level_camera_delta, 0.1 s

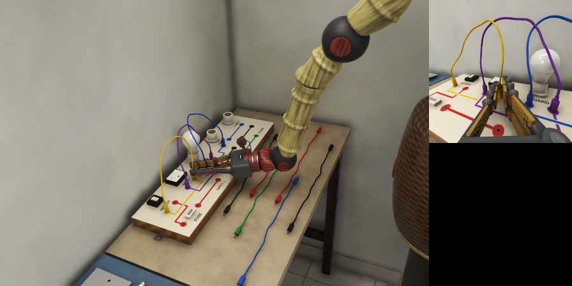R -132 806 1072, -98 16 10, 10 -1 99, 9. Base. Camera 878, -5 55 83, 100 9 0

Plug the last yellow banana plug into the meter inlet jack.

R502507499499500494498 B500500500
